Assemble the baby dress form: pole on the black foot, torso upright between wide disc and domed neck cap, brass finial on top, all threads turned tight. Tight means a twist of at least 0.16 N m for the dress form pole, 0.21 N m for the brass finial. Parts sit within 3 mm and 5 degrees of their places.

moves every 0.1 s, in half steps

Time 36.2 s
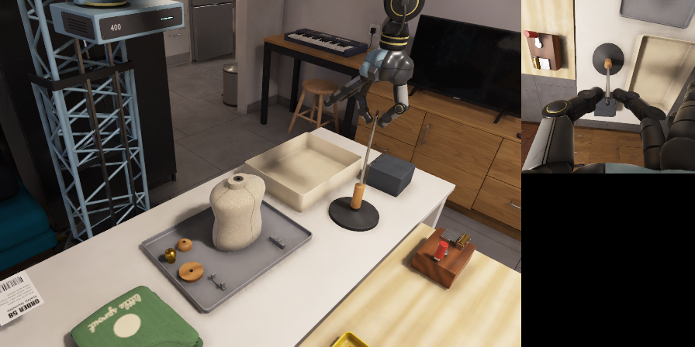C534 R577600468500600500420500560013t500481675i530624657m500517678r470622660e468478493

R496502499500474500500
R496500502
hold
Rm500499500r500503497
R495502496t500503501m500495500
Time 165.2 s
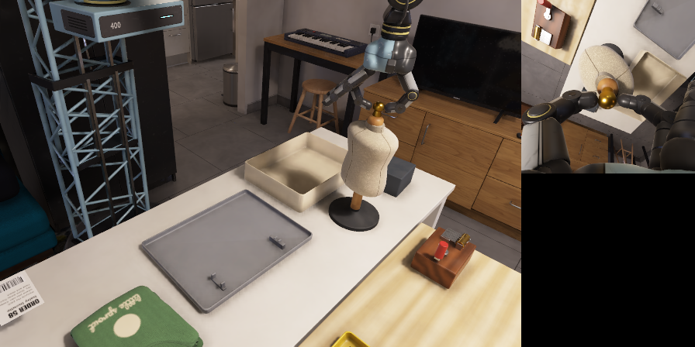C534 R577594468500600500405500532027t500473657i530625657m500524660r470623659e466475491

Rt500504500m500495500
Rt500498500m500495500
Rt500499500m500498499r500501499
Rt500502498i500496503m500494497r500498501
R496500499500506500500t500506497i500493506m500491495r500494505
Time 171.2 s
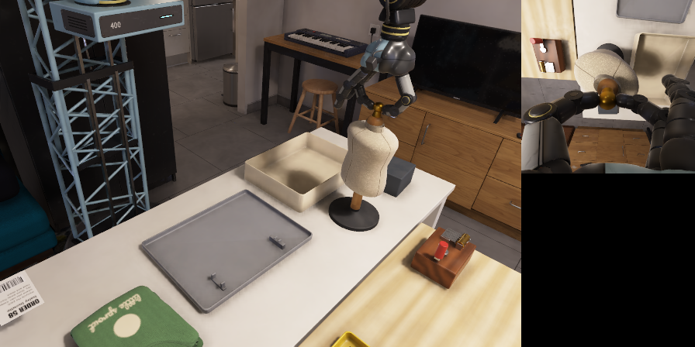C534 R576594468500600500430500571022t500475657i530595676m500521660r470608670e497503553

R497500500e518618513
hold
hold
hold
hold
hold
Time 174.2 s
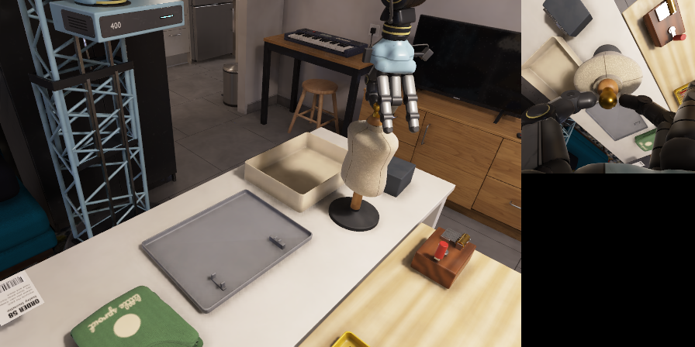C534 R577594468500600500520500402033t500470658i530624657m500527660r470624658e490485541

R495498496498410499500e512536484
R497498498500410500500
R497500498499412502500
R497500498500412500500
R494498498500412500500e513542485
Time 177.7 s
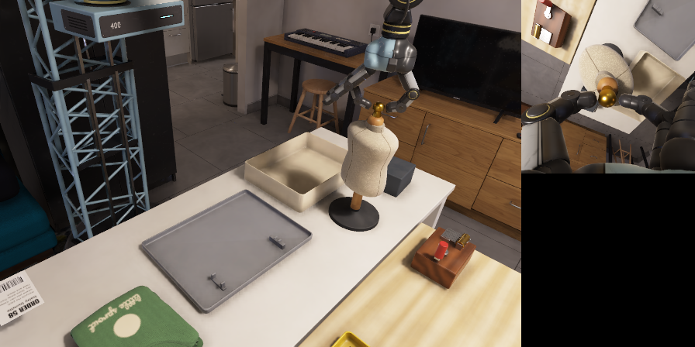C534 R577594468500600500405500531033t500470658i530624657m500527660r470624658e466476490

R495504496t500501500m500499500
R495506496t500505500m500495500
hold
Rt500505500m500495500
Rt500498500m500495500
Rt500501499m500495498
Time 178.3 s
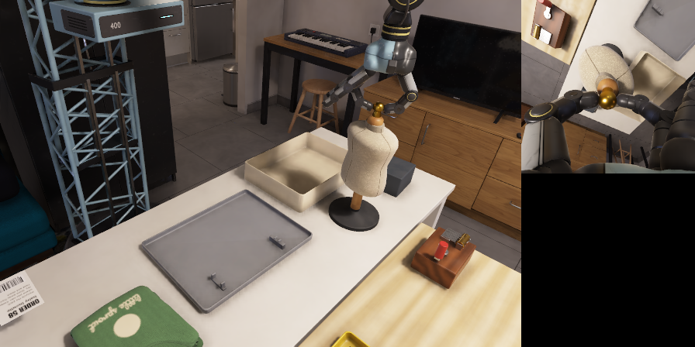C534 R577594468500600500405500531025t500473658i530624657m500522661r470624658e466476490

Rt500508495i500497503m500485492r500498502
R497500498501508498500t500516492i500493506m500477486r500494505
R497500498501538498500t500517491i500491507m500476485r500490508
R496498499501570498500t500518491i500490508m500474485r500491507
R497498500500588500500t500517492i500493505r500492506
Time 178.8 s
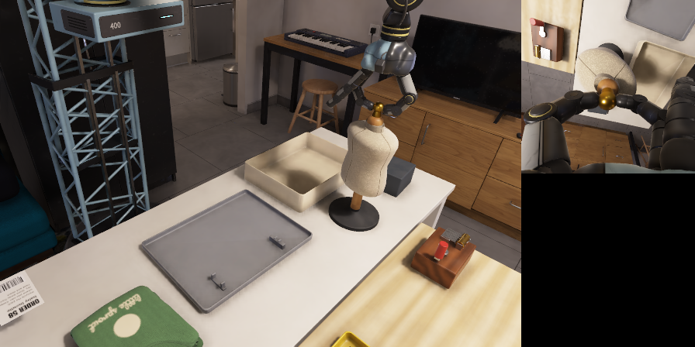C534 R577595468500600500420500561021t500475657i530611668m500520659r470614666e466475492

R497498500500592500500i500497502r500492505
R496498499500592500500i500498501r500492505
R496498499501592498500i500496502r500493504
R497500498501594498500i500495503r500493504
R497500498501596498500i500494503r500493504
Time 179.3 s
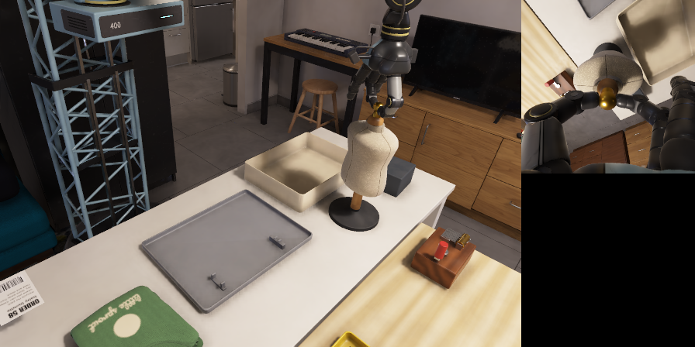C534 R577595468501600500493500600021t500476657i530606671m500520659r470603673e470473499

R497500498502596501500i500494503r500494503
R496500499502594501500
R497500498500594500500i500495502r500497501
R494500498501596498500i500495502r500497501
R497500498501596498500i500495502r500497501
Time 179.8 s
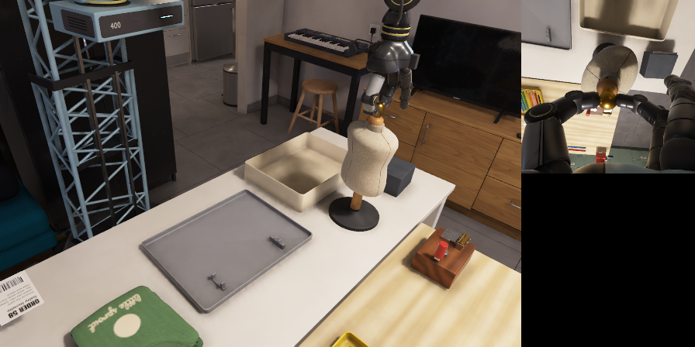C534 R577595468500600500572500570021t500476657i530597675m500520659r470596676e473472506

R495500496503594500500
R497500498502594501500
R495500496500596500500
R496502499501596498500
R494502498501594498500
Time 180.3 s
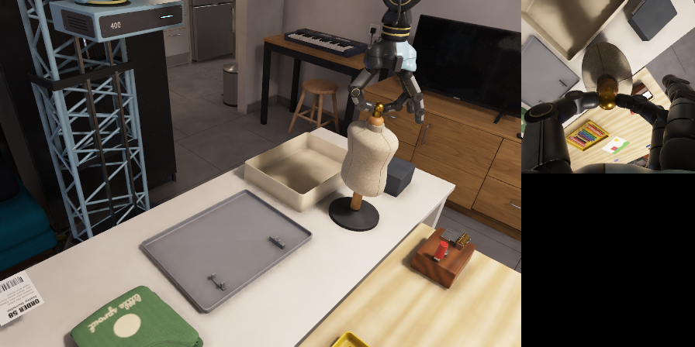C534 R577595468501600500600499491021t500476657i530595676m500520659r470595676e476472513

R495502496503594500500
R495502496503594500500
R494502498500596500500
R494502498500596500500
R494502498501594498500
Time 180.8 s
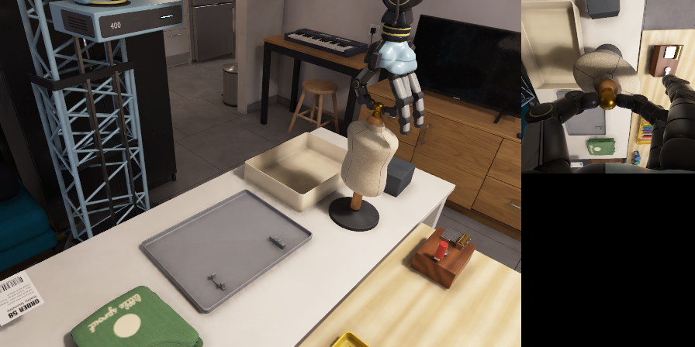C534 R577595468500600500565500424021t500476657i530595676m500520659r470595676e480473519

R494502498501592498500
R494502498501592498500
R494502498503592500500
R494502498503592500500
R494502498500592500500
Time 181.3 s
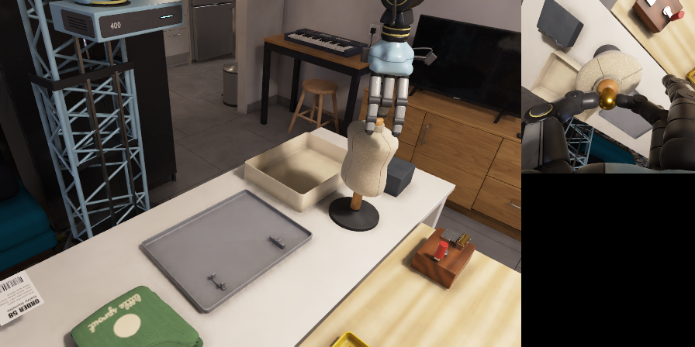C534 R577595468500600500478500402021t500476657i530595676m500520659r470595676e483475525

R494502498500590500500
R494502498501590498500
R494502498501592498500
R494502498501592498500e540570534
R496504499503588500500
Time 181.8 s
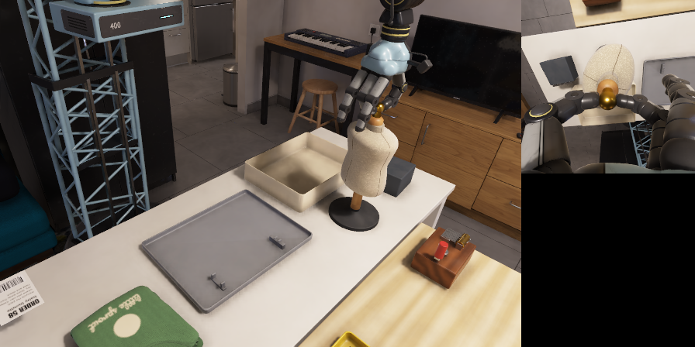C534 R577595468500600500414500450021t500476657i530595676m500520659r470595676e486478532

R496502499503558500500
R494502498500524500500
hold
R496502499
hold
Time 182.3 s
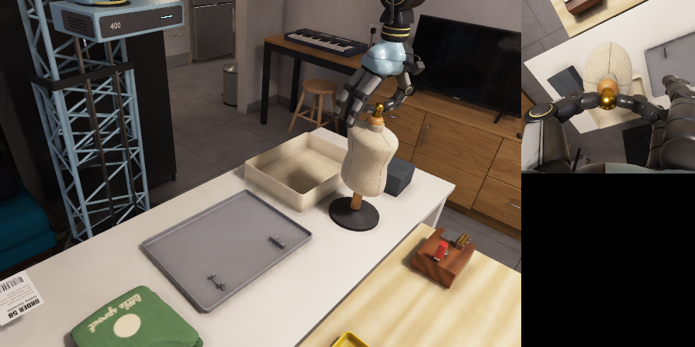C534 R577595468500600500406500467021t500476657i530595676m500520659r470595676e487479534

R495506496501508498500
R497508498501520498500
R497508498501528498500
R497508498500530500500
R497508498500528500500
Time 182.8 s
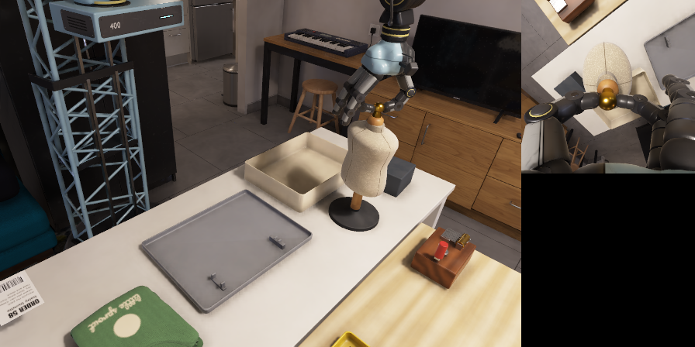C534 R577595468500600500401500486021t500476657i530595676m500520659r470595676e488480535

R497508498500528500500
R497508498501528498500
R497508498501530498500
R497508498500530500500
R497508498500528500500
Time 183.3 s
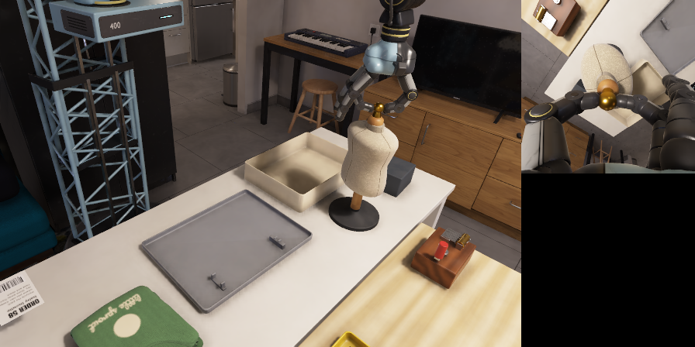C534 R577595468500600500401500512021t500476657i530595676m500520659r470595676e488482537

R497508498500528500500
R497508498501528498500
R497508498501530498500
R497508498500530500500
R497508498500530500500
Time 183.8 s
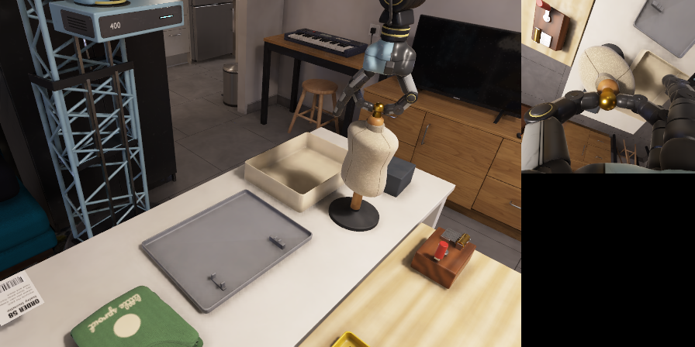C534 R577595468500600500407500537021t500476657i530595676m500520659r470595676e489483538

R497508498500528500500
R497506498501528498500
R497506498501530498500
R497508498500526500500
R495508496502524501500e530578519
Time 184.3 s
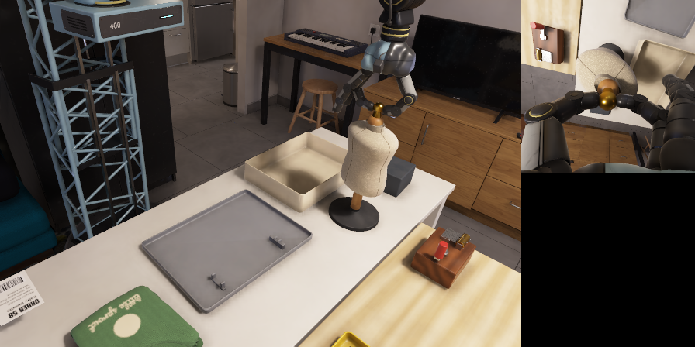C534 R577595468500600500419500558021t500476657i530595676m500520659r470595676e490484540

R495508496500522500500e542600538
R495510496500516500500e540606541
R497508498500512500500e535606530
R495508494500512500500e532610528
R491512491500512500500e531624525
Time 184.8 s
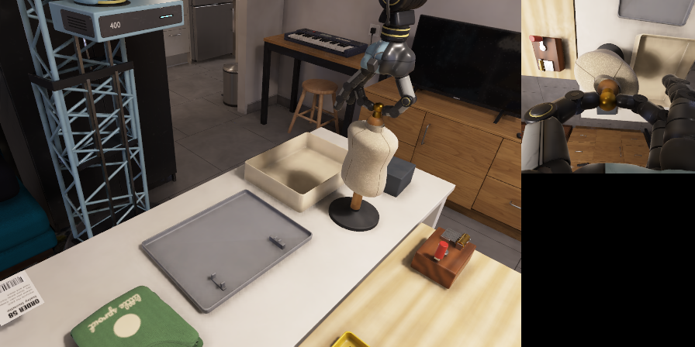C534 R577595468500600500428500569021t500476657i530595676m500520659r470595676e496497550

R494510495500510500500e528638523
R498508499500506500500e522628511
R499506502e512588501
R498506499501502498500
hold
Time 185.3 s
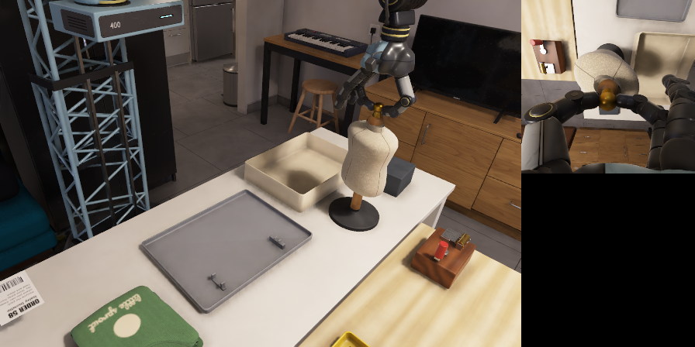C534 R577595468500600500431500572021t500476657i530595676m500520658r470595676e499515557

hold
Rt500509496m500484493
R498504499t500501500m500498500
Rt500499500m500499500
R497504498500494500500m500499500
R497504498500464500500t500499500m500499500e498492472
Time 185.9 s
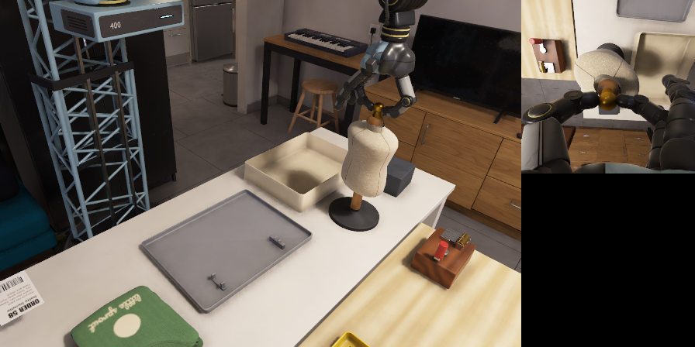C534 R577596468500600500428500569024t500474657i530595676m500522659r470595676e499515557

R495500496500430500500t500499500m500500499e491458464
R496494495498412499500t500497500m500502500e487436453
R494490495498406499500t500496499m500503499e484436444
R497490498498406499500e481444437
R498490496498408499500t500499500i500505497m500502500r500505497e486472443
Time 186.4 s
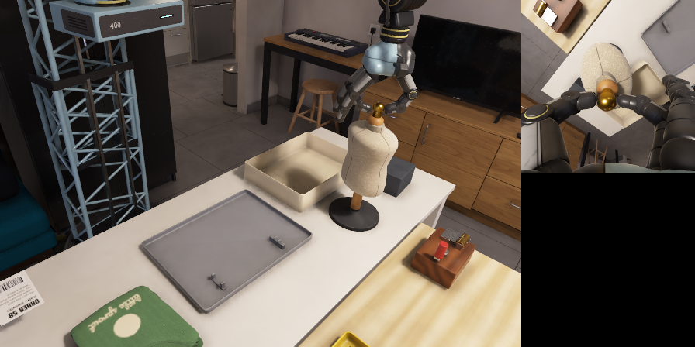C534 R577595468500600500400500497031t500470656i530595676m500525659r470595676e494492547

R498492496498410499500t500501501i500515492r500516491e496504460
R496496499497410500500t500501501i500517490m500501501r500520488
R497498500497410500500i500520487m500501501r500519488
R497496498500430500500i500515489m500501501r500512492
R494498495500464500500i500511492r500509494
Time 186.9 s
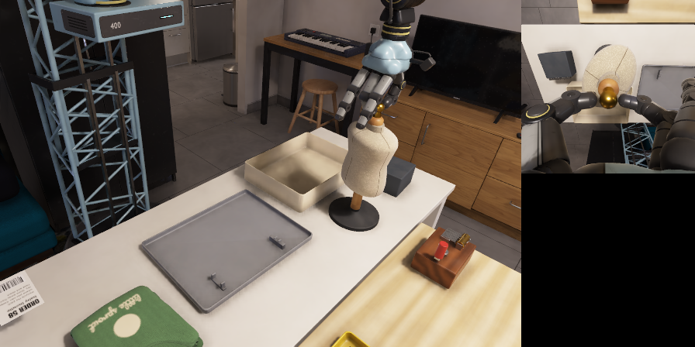C534 R577594468500600500427500431031t500471657i530620661m500526660r470619662e490484541

Ri500506495r500506495
Rr500504496
hold
Rt500504500i500501499m500497500
R497502498t500505500m500495500
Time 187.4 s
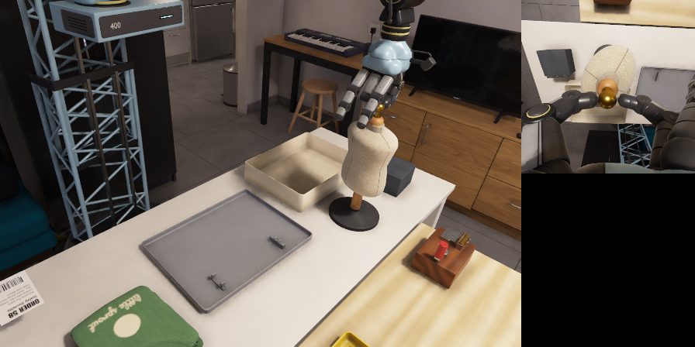C534 R577594468500600500428500430029t500473657i530624657m500525660r470624657e490484541

Rr500501500
Rt500499500m500495500
Rt500501499i500500501m500495498r500499501
Rt500508496i500496504m500485492r500495505
Rt500515493i500493506m500477486r500493506
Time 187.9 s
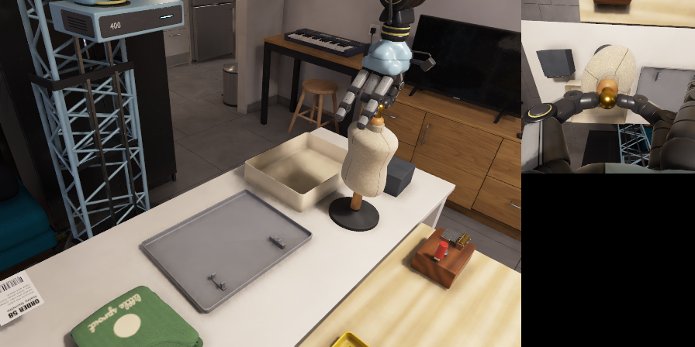C534 R577595468500600500428500431022t500475657i530623659m500520659r470622659e490484541

Rt500516492i500493506m500475485r500493506
R496500499501502498500t500517492i500492506m500474485r500492506
R496500499501504498500i500492506r500492506
R497502498500504500500i500492506r500492506
Ri500492505r500492505
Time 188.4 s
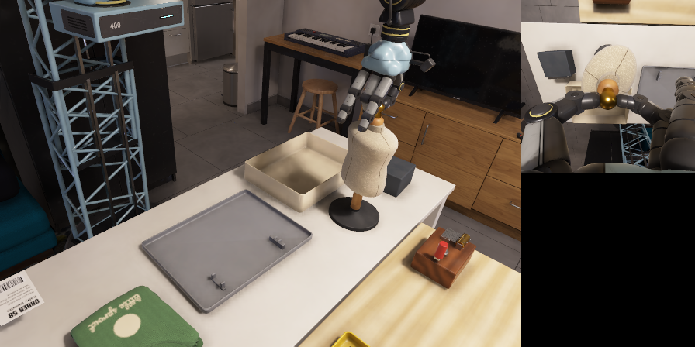C534 R577595468500600500427500432021t500476656i530611668m500521659r470611668e490484541

Ri500492505r500492505
Ri500492505r500494504
Ri500492504r500493504
R496502499501506498500
R494506498501518498500i500496502r500498501
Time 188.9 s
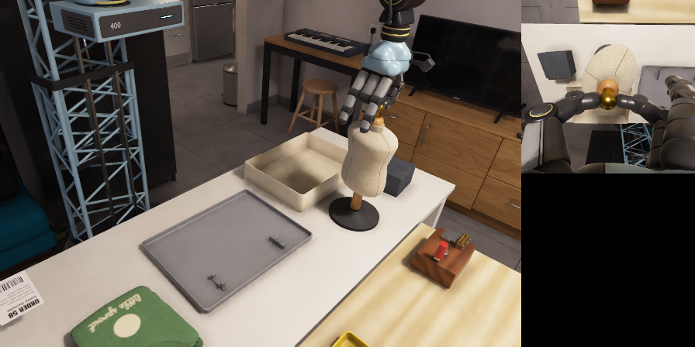C534 R577595468501600500425500434021t500477656i530599674m500521659r470600674e490484541

R495508496500526500500i500495502r500498501
R497508498500528500500
R496506499502524501500
R494506498502518501500
R495506496500514500500
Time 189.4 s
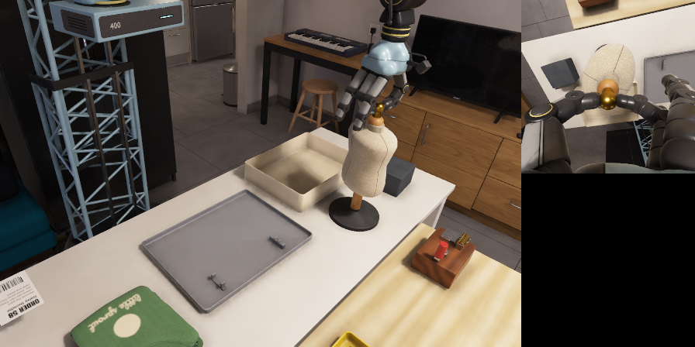C534 R577595468500600500414500449020t500477656i530595676m500521659r470599675e491485541

R494500501500498500500
hold
hold
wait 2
Rt500513494m500478489r500499500
R494500501t500505498m500491497
